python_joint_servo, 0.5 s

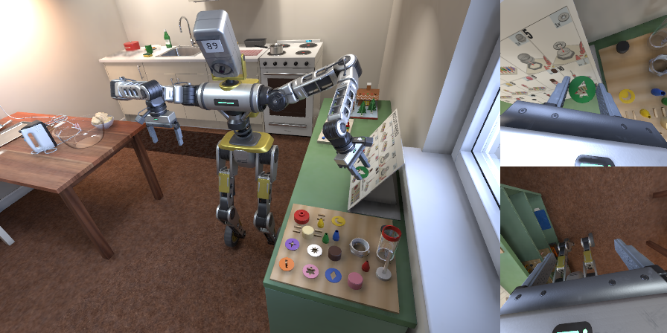R joints 116 44 -91 111 -66 99 -111, 372 -155 306, 0 0 -100, 0 -100 0, 110. L joints 12 117 -31 112 -101 80 -103, 278 585 197, -13 52 -84, 84 -40 -38, 50. Torso joints 428. Base. Camera 1136 515 831, -74 -32 -59, -32 94 -10
right.servo_j([2.032, 0.763, -1.594, 1.943, -1.149, 1.721, -1.933])
right.gripper.move(0.110)
left.servo_j([0.207, 2.038, -0.542, 1.955, -1.761, 1.396, -1.806])
left.gripper.move(0.050)
torso.move(0.428)
base.move(0.000, 0.000, 0.000)

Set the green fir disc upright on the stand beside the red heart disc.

right.servo_j([2.029, 0.761, -1.595, 1.936, -1.151, 1.721, -1.938])
left.servo_j([0.198, 2.032, -0.530, 1.949, -1.762, 1.403, -1.807])
left.gripper.move(0.048)
base.move(-0.069, 0.000, 0.003)
